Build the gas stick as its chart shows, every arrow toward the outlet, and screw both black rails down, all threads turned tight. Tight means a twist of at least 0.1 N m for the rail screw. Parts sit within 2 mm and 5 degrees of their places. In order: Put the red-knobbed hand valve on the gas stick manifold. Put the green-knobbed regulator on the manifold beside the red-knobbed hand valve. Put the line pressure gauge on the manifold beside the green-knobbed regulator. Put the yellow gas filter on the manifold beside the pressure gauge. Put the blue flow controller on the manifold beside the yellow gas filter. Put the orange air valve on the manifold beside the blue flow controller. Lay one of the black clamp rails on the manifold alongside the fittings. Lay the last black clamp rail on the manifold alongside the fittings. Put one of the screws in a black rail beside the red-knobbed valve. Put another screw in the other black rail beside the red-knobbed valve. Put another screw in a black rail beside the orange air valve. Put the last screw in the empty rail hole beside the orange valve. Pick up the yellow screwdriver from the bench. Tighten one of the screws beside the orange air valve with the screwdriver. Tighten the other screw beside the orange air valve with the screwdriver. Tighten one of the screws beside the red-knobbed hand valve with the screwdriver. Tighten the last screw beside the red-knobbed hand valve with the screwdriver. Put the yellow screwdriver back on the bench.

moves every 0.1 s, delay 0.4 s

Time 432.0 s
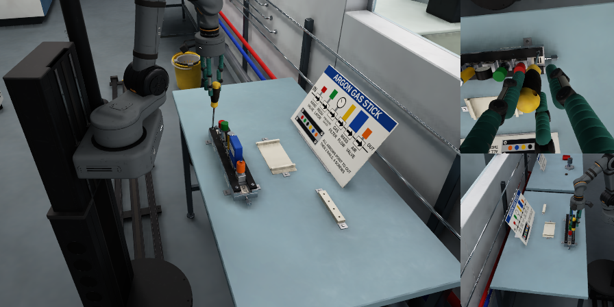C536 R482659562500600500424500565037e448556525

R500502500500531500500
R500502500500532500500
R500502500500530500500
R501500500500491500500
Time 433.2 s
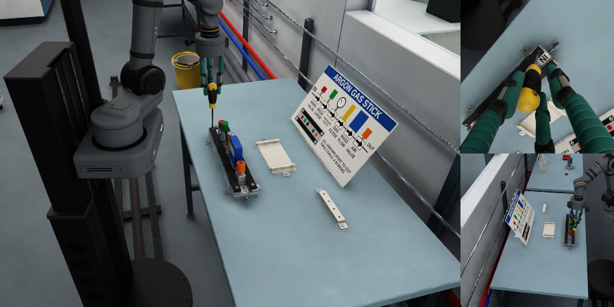C536 R482660562500600500480500598037e446556526

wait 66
R500489500
R500475498500501500500
R501462491501507500500
R503455481502515501500
R508460466504527502500
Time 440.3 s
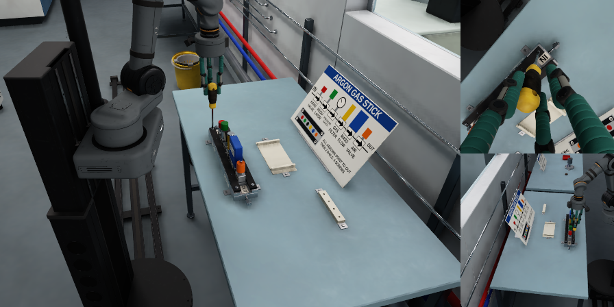C536 R482659562500600500480500598037e446556526

R512472453505538503500
R514484445506544505500
R513491443506547507500
R514495442505548508500
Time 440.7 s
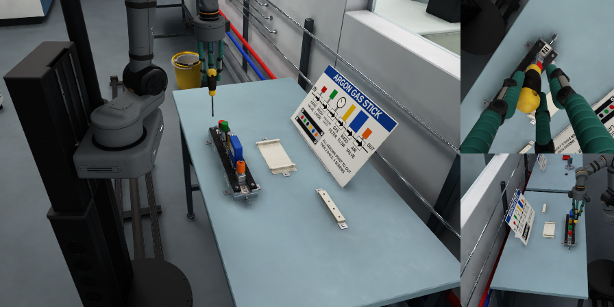C536 R483642556500600503496497600037e441554518

R514496443504548509500e503501500
R515496443504547510500e514499509
R515496444504547511500e527497509
R515496443504547513500e536497498
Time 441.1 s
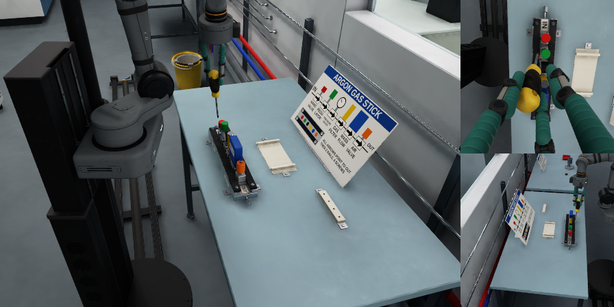C536 R489635533498599515559489580037e434554507

R516496442504546514500e540499483
R516497442504546515500
R516497443504546516500
R516497444505545518500
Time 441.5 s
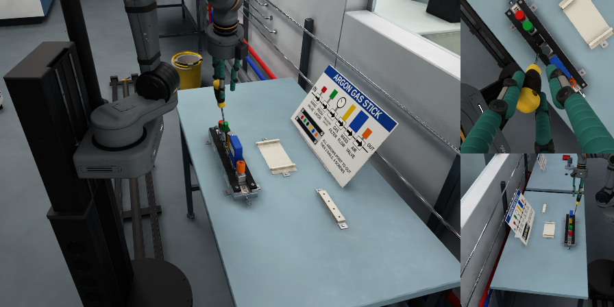C536 R495633508497597525598498520037e439554508

R516498445505544518500
R517501445504543519500
R516508447504541519500
R514525456503534517500
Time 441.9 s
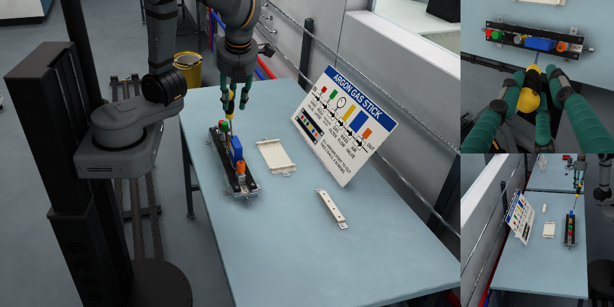C536 R502631483495593535586523453037e457554497

R510542467502525513500
R506553482501514507500
R502557494
R500552500498501499500
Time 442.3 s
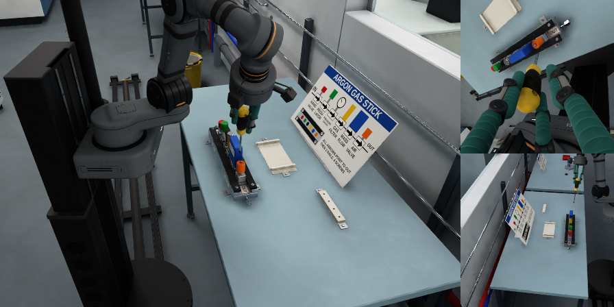C536 R508634460493589546532545417037e473559473

R500544501
R500533501
R501521501
R500510500
